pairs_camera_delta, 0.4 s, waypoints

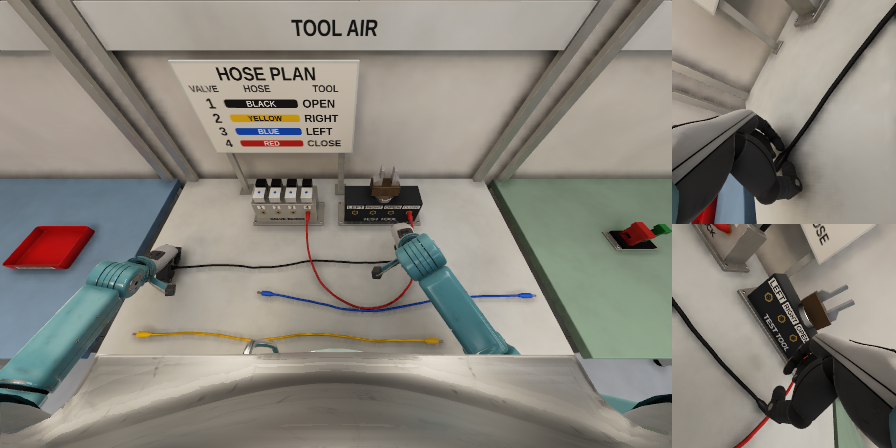R 184 72 626, 26 50 82, -5 -85 53, 12, tips 18 28 106, 17 66 108, 6 43 74. L -492 137 682, -27 54 79, 1 83 -56, 11, tips 18 -28 106, 18 -65 107, 6 -43 74. Base. Head 0 56. Camera 636, 0 -57 -82

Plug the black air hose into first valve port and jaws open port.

R: position x=+0 y=+0 z=+0 thumb thumb_x=+0 thumb_y=+1 thumb_z=+0 index index_x=+0 index_y=+0 index_z=+0 middle middle_x=+0 middle_y=+0 middle_z=+0 | L: position x=+0 y=+3 z=+1 rotation rx=-0.5 ry=+0.0 rz=+0.0 grip=-6 thumb thumb_x=+0 thumb_y=-4 thumb_z=+0 index index_x=+0 index_y=+4 index_z=+1 middle middle_x=+0 middle_y=+0 middle_z=-1 | base forward=+0 left=+0 turn_left=+0.0
